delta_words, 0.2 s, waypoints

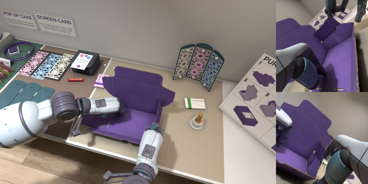R 82 665 315, 28 80 53, 29 -60 75, 50, tips 21 10 153, 21 106 154, 8 54 93. L -65 724 468, 32 89 31, -89 40 -22, 0, tips 15 -52 150, 26 -69 156, 9 -56 78. Base. Camera 745, 2 77 63, 100 -3 0

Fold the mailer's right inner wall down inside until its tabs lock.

R left 8 up 2 away 46 tipnear 1 ccw 1 tipright 2t500500500i500500500m500500500 L right 1 down 14 away 2 tipnear 1t508490497i502519493m500500500 B500500500
